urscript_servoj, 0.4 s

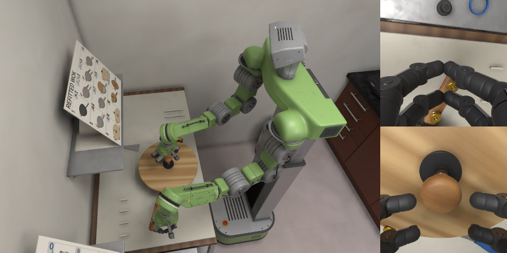R joints -28 -1 86 26 43 -142 50, 518 -20 175, 10 -18 -98, 87 50 0, 49, tips 18 -33 131, 18 32 131, -18 32 131, -18 -32 131. L joints 18 3 78 38 59 -145 -134, 561 345 205, 15 1 -99, 98 10 15, 0, tips 18 6 146, 18 -7 146, -18 -6 146, -18 7 146. Torso joints 728. Base. Camera 539 723 1327, -12 -62 -78, -99 16 2
servoj([-0.4947, -0.0245, 1.5025, 0.4588, 0.7474, -2.4767, 0.8647]) # right
rq_move(156) # right
set_thumb([0.018, -0.033, 0.131]) # right
set_index([0.018, 0.032, 0.131]) # right
set_middle([-0.018, 0.032, 0.131]) # right
set_ring([-0.018, -0.032, 0.131]) # right
servoj([0.3143, 0.0572, 1.3593, 0.6695, 1.0372, -2.5223, -2.3427]) # left
rq_move(255) # left
set_thumb([0.018, 0.006, 0.146]) # left
set_index([0.018, -0.007, 0.146]) # left
set_middle([-0.018, -0.006, 0.146]) # left
set_ring([-0.018, 0.007, 0.146]) # left
set_torso([0.728])
set_base([0.000, 0.000, 0.0000])

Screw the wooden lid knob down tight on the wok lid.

servoj([-0.4937, 0.0013, 1.5549, 0.4045, 0.7859, -2.5298, 0.8991]) # right
set_thumb([0.018, -0.032, 0.131]) # right
set_ring([-0.018, -0.033, 0.131]) # right
set_thumb([0.018, 0.003, 0.145]) # left
set_index([0.018, -0.003, 0.144]) # left
set_middle([-0.018, -0.003, 0.144]) # left
set_ring([-0.018, 0.004, 0.144]) # left
set_base([0.000, 0.000, 0.0002])
